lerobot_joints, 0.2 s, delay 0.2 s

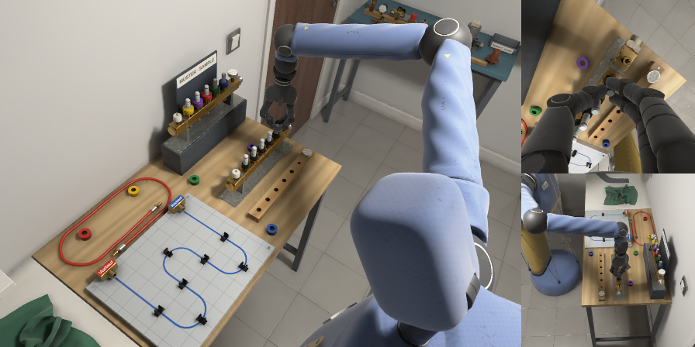R joints 121 51 -136 90 -70 19 -101, 798 -537 165, -1 0 -100, -71 -71 1, 0, tips 0 -13 176, 15 5 176, -15 12 178. Torso joints 736. Camera 85 301 1118, 45 -49 -75, -67 -74 9
{"j1.pos": 121.4, "j2.pos": 51.4, "j3.pos": -136.0, "j4.pos": 89.6, "j5.pos": -70.0, "j6.pos": 18.9, "j7.pos": -101.5, "grip.pos": 0, "thumb_x.pos": 0.0, "thumb_y.pos": -12.9, "thumb_z.pos": 176.0, "index_x.pos": 15.2, "index_y.pos": 5.2, "index_z.pos": 176.0, "middle_x.pos": -15.2, "middle_y.pos": 12.4, "middle_z.pos": 178.0, "t1.pos": 736.0}

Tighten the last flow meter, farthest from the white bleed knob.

{"j1.pos": 118.1, "j2.pos": 53.4, "j3.pos": -129.7, "j4.pos": 88.7, "j5.pos": -74.0, "j6.pos": 16.3, "j7.pos": -56.5, "grip.pos": 0, "thumb_x.pos": 0.0, "thumb_y.pos": -0.5, "thumb_z.pos": 170.1, "index_x.pos": 15.2, "index_y.pos": 1.6, "index_z.pos": 174.3, "middle_x.pos": -15.2, "middle_y.pos": 0.4, "middle_z.pos": 173.0, "t1.pos": 734.8}
